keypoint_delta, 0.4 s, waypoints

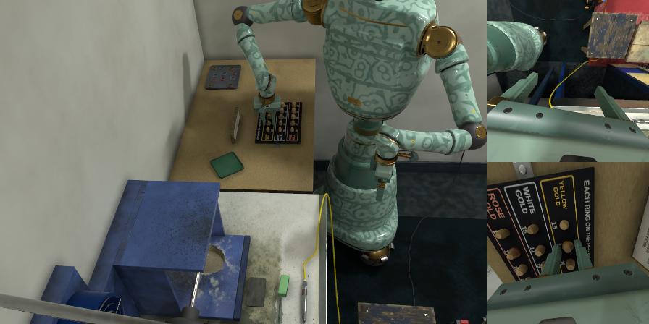R -20 1330 1506, 0 100 0, -100 0 3, 27. L 348 1219 1022, 1 100 0, -31 0 -95, 110. Base. Camera 1358, -7 72 69, 100 10 0

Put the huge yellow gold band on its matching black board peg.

R491461516500500499500500499 L500500500 B500500500
